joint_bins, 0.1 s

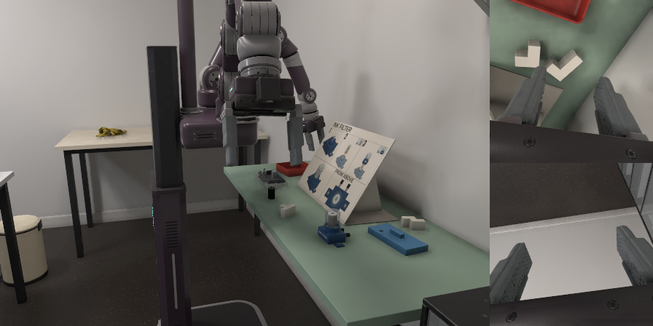R joints 100 38 0 84 0 36 -10, -35 -739 1145, -7 -38 -92, 100 -2 -6, 94. L joints 0 30 42 82 1 12 -74, 506 188 944, 25 0 -97, 93 29 24, 54. Torso joints 811. Base. Camera -210 -1278 1284, 25 94 -25, 97 -26 -1

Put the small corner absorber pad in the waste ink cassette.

128 128 128 128 128 128 128 255 128 127 129 129 129 128 127 146 128 128 128 128
